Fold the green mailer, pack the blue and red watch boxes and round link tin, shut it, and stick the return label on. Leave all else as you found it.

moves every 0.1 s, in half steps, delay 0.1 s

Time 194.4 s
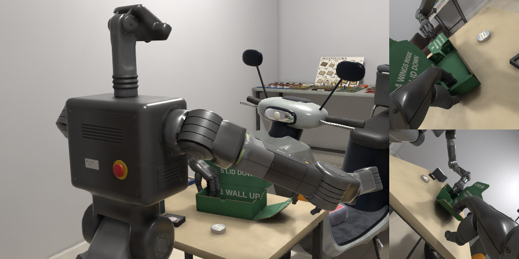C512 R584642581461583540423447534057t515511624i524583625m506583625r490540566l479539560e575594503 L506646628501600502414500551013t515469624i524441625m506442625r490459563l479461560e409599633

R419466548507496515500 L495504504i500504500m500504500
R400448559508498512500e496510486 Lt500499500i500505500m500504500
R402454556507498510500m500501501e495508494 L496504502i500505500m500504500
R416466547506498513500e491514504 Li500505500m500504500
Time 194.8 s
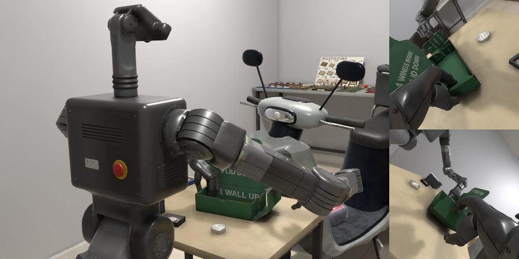C512 R565634593452576544428437529060t515509624i524584625m506585625r490540566l479539560e573596502 L506645628501600501414500550008t515470625i524446625m506447625r490460564l479461560e410599634

R433480537506498513500e488518512 Lt501489497i499503498m500503498l500500499
R444496532508498512500m500499500e486522517 Lt503474491i497509495m499509494r500500499l500500498
R453508528507498510500i500501501 Lt505462482i496515492m499515490r500500497l501500497
R458522524 Lt505461480i496516492m499515490
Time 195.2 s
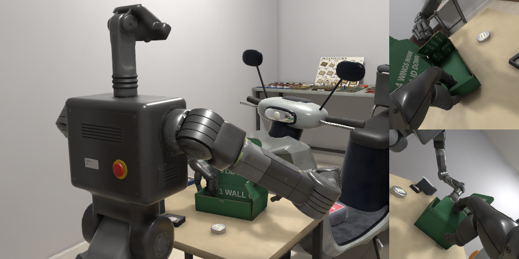C512 R553632600444569546433430525060t515509624i524584625m506585625r490540566l479539560e570601506 L506646628500600501414500550004t515468624i525449624m505449624r490459562l479461558e410599634

R464530519498500496500 Lt505461480m499516490r500500497l501499497
R473532513492504482500 Lm499516491r500499497
R477528508486506475500 Lt505462481i496517492l500500498
R490516502490504483500 L499502498m498517490r500499497l500500498
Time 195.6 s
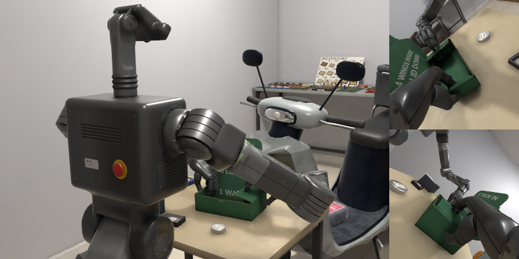C512 R547638603452576543427438529061t515509624i524585626m506584625r490540566l479539560e569602506 L506646628500600500414500550003t515466624i522448624m507448624r490459559l479460555e410599634

hold
Ll500499498
Ri500499500
R496500500498502496500t500505501i500502500m500496500 Lr500499499l500499498
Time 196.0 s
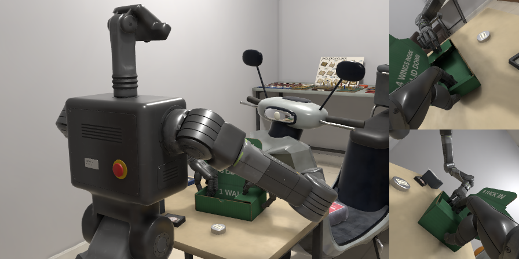C512 R547639603454578542426440531061t515509624i524585626m506584625r490540566l479539560e570602506 L506646629500600500414500550003t515467624i525449625m506448624r490458557l478460553e410599634

R481504498492506484500t500506501m500495500
R470508496486508475500m500495500
R476508496489506476500t500499500i500502500m500499500e516476486
R486508498494504483500t503508499i500498499m500498499r500500499l500501499
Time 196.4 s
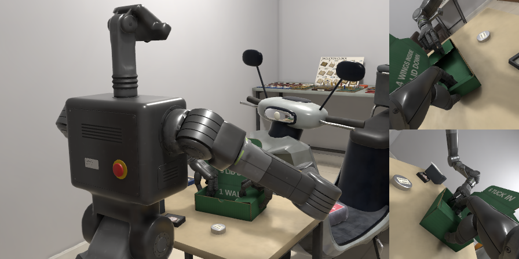C512 R544641602468587538420454538058t513510625i524587626m506580625r490540566l479539560e572598503 L506646628500600500414500550003t515467624i525449625m506448624r490457556l478459551e410599634

R493510499500502485500t504510499r500500498l500501498
R495510498500502485500
R495508498500502485500t503507500
R495508498498504486500i500500501r500500499l500500499
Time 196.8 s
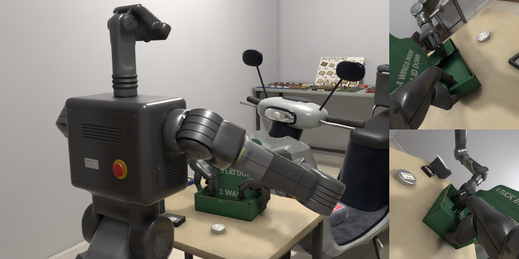C512 R544643602479590538416464540054t514514624i524585625m506580625r490540564l479540558e573596501 L506646628500600500414500550003t515467624i525449625m506449624r490457556l478459551e410599634

R496506500498504486500m500498500
R496504500500502487500t502507499i500497500m500495500
R497506499500502487500t502506500
R497506499499504487500
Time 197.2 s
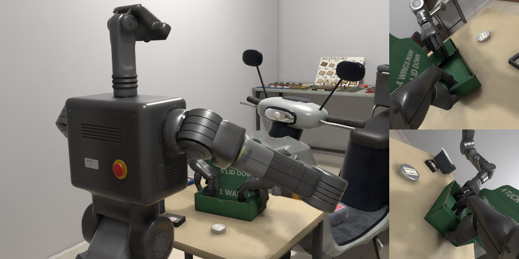C512 R544644602490592538413473542049t515516624i524583625m506578625r490540563l478539557e574594501 L506646628500600500414500550003t515467624i525449625m506448624r490457556l478459551e410599634

R497504499499504487500t502507500i500497500m500496500
R499504498500504487500m500496500
R499504498500504487500t501508499i500497500m500496500
R499504498499504487500t501509499i500496500m500495499r500501499
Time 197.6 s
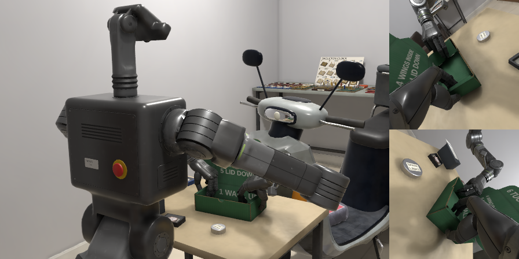C512 R545645602500592538413481545044t515519624i524581625m506575625r490540563l478539557e575592500 L506646628500600500414500550003t515467624i525449625m506448624r490457556l478459551e410599634

R500502500495504489500t501509499i500496500m500494499l501500499
R500500500496504491500t502510499i500495500m500493499
R500502500497504493500t502511498i499495500m500493499r500500499
R502502499497502495500t502513497i499495499m499493498
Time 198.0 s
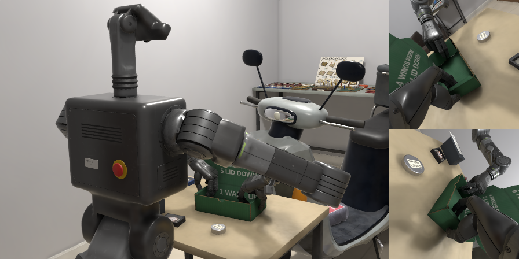C512 R546646602508593535413489548036t515523624i524576625m506572625r490541562l479539556e576590501 L506646628500600500414500550003t515467624i525449625m506448624r490457556l478459551e410599634

R502500499498502496500t502514497i500494499m499492498l500501499
R501500497t502514497i500495499m500492498r499500499
R501500497t501514497i500495500
R499500498t501515496i500495499m500492498l500500499
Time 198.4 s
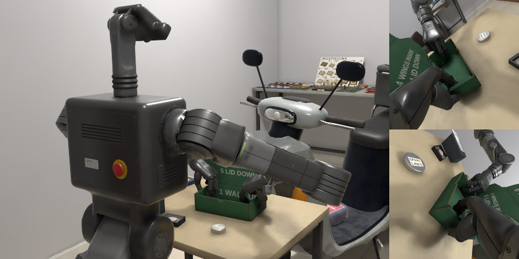C512 R547646601510593534413491549026t515528623i523571625m506567624r490541561l479540555e576590500 L506646628500600500414500550003t515467624i525449625m506448624r490457556l478459551e410599634

Rt501515496i500495499m500492498r500501499
Rt502517496i500495499m499492498
Rt502518495i499496499m500492498
R496498500t502519494i499496499m500492497r500500499l500500499
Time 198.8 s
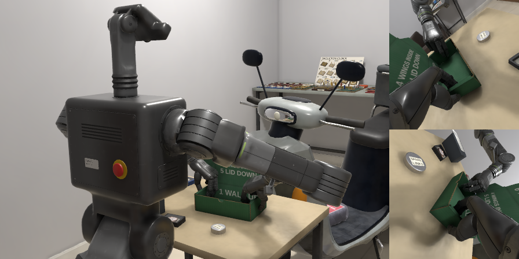C512 R547646601510593534413491549019t515531623i523567624m506564624r490542560l478540555e576590500 L506646628500600500414500550003t515467624i525449625m506449624r490457556l478459551e410599634

R496500500502498504500t503520493i499495499m500490497
R499502498508492516500t503521493i500494499
R504504494514488525500t503522492m499489496r500501499
R504504494513490523500t503523492i500494499m499488495
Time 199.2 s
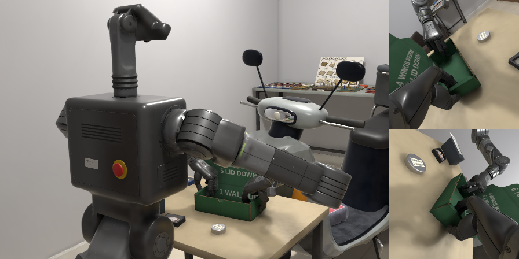C512 R548646601500592539412481544017t515533623i523566624m506564625r490541559l478540554e575592498 L506646629500600500414500550003t515467624i525449625m506449624r490457556l478459551e410599634

R500504496510492517500t503522492i499493498l501501499
R499502498509494516500t503522492i499491498m499486494r500500499e494514496
R499502498509494516500i499490497m499485493
R501504497509492516500t503523491m499484492
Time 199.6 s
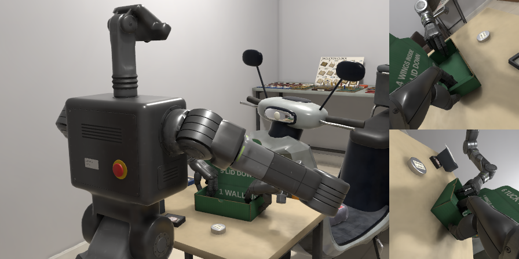C512 R548646600488588545413468539016t515535622i523567625m506565626r490542558l479541553e574595497 L506646628500600500414500550003t515467624i525449625m506449624r490457556l478459551e410599634

R501502497510492517500 Lm499516490l500499500
R501502497510492517500t504523490i499488496m500483491r500500499l500500499
R499502498509494516500
R497500499507496510500t504522490i499489496m500483491r500501499
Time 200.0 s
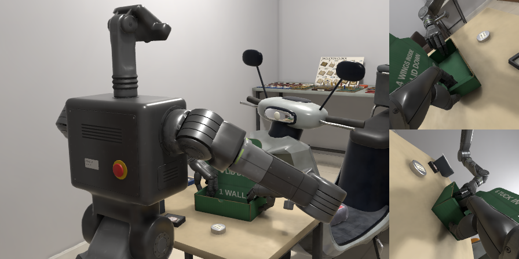C512 R549647600476584550416457532009t515539621i523564624m506562624r490542558l479541552e571599497 L506646628500600500414500550003t515467624i525449625m505449624r490457556l478458551e410599634

R496500500
Rt504522491m499484492r500501499
Rt504523490
hold
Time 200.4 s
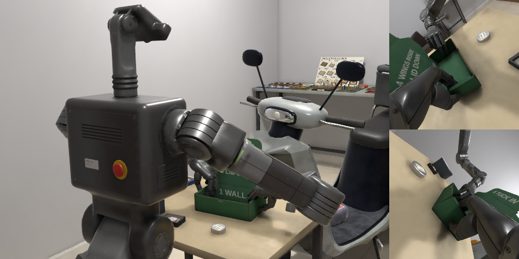C512 R549647600475583550416456532006t514540621i523562623m504560624r490543557l478541552e571600497 L506646628500600500414500550003t515467624i525449625m505448624r490457556l478458551e410599634

Rt504524489i499491498m501485492l500501499
hold
R500498500504500505500
R504500500
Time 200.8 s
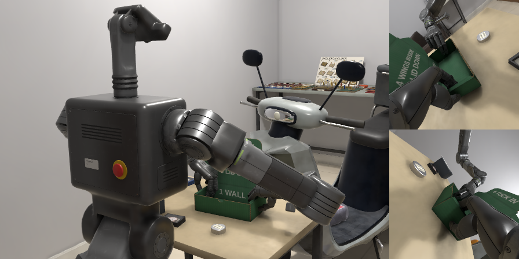C512 R549647600475583551416455532006t515540621i523561623m507560624r490543557l478542551e571600497 L506646628500600500414500550003t515467624i525449625m505448624r490457556l478458551e410599634

R504500500503500505500
R504498498500502500500
R498500501492506488500t504523489i499491497m498484491r499500499
R495500503484510474500
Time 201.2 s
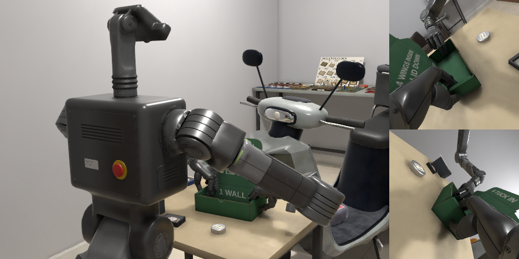C512 R550647600479584549416458535005t515541621i523561623m506560624r490543556l478542551e572599497 L506646628500600500414500550003t515467624i525449625m505448624r490457556l478458551e410599634

R491498504481514467500t504526488i498487496m499479489
R490498507479514468500e525454515
R491498509468512477500e522454538
R495502509458510486500t505529486i499488495m500479488
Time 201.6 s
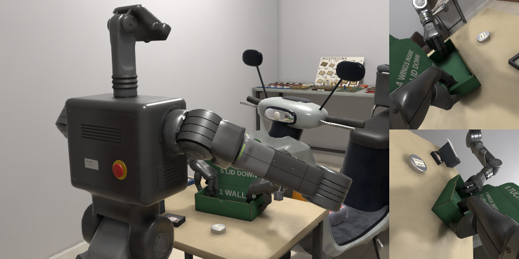C512 R549647600502594534414484548004t514539622i522558623m505558624r490543555l478542551e577590500 L506646628500600500414500550003t515467624i525449625m505448624r490457556l478458551e410599634

R498504510457508493500
R500508509460504499500t505532484i499491496m500481490 Li494517490m499516491
R502512508466502507500
R502516508472502511500t506534482i498492497m500483492r500500501
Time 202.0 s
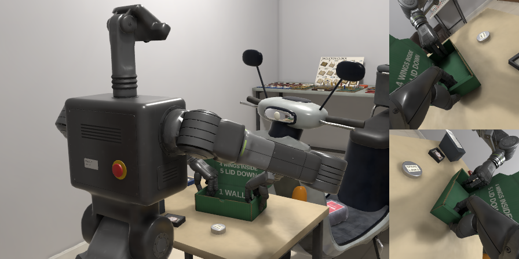C512 R549646601504600508415499553004t513537623i523556622m504555622r489543554l478542551e577586512 L506646628500600500413500550003t515467624i524449624m507448624r490457556l478458551e410599634

R501518506483502510500t507536481i498491497m501486494
hold
hold
hold
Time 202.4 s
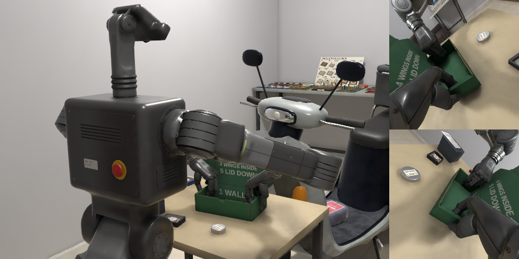C512 R549646601502600503415500553003t515536624i522555622m509554623r490543554l478542551e576586515 L506646628500600500413500550003t515467624i524449624m507448624r490457556l478458551e410599634

R502522499
R502524499t504531485i500495498m496490496
R502528499t504527488i500497499m497492497
R503530501t503524490i500499499m498493497
R503532501t503522491i500500499m499493497
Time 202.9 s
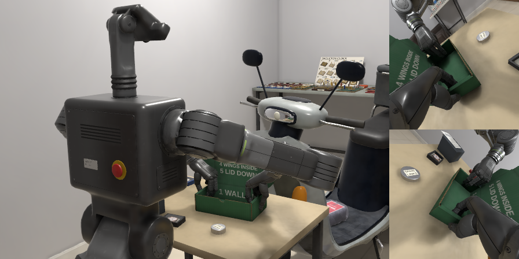C512 R549646601502600503415500553004t515536624i522555623m506555623r490543554l478542551e576586515 L506646628500600500413500550003t515467624i524449624m507448624r490457556l478458551e410599633

Rt502520492m499494498
Rt502519493i500501500m499495498
Ri500501501
Rt502518494
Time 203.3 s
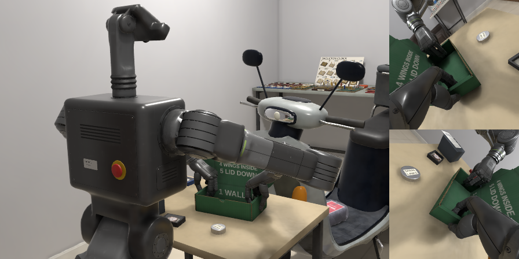C512 R549647601502600503415500553006t515535624i522557623m506555623r490543554l478542551e576586515 L506646628500600500413500550003t515467624i524449624m507448624r490457556l478458551e410599633

R504530498m500496498 Li495517492
Rt502513496m500497499r500500501 Lt503471488i496513494m498512493
R504526498t500505499m500499500 Lt501489497i499505498m499504498
R504520498t500499500m500501500 L501500502t500501500i501500500m499500500
R502512499i500502500 Lt500501500i501499500m499499500
R502506499t500499499i500503500m500502500r500500501 L501498502t500501500i500498500m500498500
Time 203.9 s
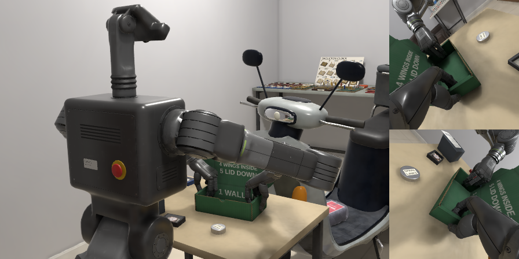C512 R549647602502600503415500553008t515533624i522557623m506555623r490543554l478542551e576586515 L506645628500600500414500550006t516468624i525447625m507447625r490457556l478458551e410599634

R502504499t500499499i500503500m500503500 Lt500502499i500498499m500498499
Rt500499499 Lt500505500i500493500m500493500r500501501l500501501
R501504497t500499500i500499500 Li500489500m500488500r500501504l500500503
R501504497496500502500i500497500 Lt500502501i499491501m499491501l500501503
